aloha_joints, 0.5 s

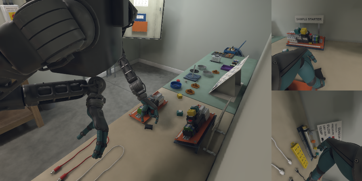R joints -60 12 -50 132 -85 -105 52, 34 -193 214, -34 -61 -72, 89 -45 -4, 96, tips 15 -12 123, 21 106 124, 4 106 125, -13 107 122. L joints -45 45 -24 113 -28 -9 92, 207 181 48, 2 -54 -84, -100 -3 -1, 45, tips 15 -6 124, 15 -87 125, 7 -44 74, -10 -40 66. Torso joints 598. Base. Camera 284 -536 687, -19 84 -51, 97 24 2
[-0.782, 0.779, -0.410, 1.974, -0.481, -0.153, 1.597, 0.46, 0.015, -0.006, 0.124, 0.015, -0.087, 0.125, 0.007, -0.044, 0.074, -0.010, -0.040, 0.066, -1.040, 0.218, -0.880, 2.305, -1.490, -1.835, 0.909, 1.00, 0.015, -0.012, 0.123, 0.021, 0.106, 0.124, 0.004, 0.106, 0.125, -0.013, 0.107, 0.122, 0.598, 0.000, 0.000, 0.000]

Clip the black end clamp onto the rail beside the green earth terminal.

[-0.789, 0.742, -0.386, 1.942, -0.481, -0.091, 1.610, 0.46, 0.015, -0.006, 0.124, 0.016, -0.087, 0.125, 0.007, -0.044, 0.074, -0.010, -0.040, 0.065, -1.040, 0.218, -0.879, 2.306, -1.490, -1.835, 0.909, 1.00, 0.015, -0.012, 0.123, 0.021, 0.106, 0.124, 0.004, 0.106, 0.125, -0.013, 0.107, 0.122, 0.598, 0.000, 0.000, 0.000]
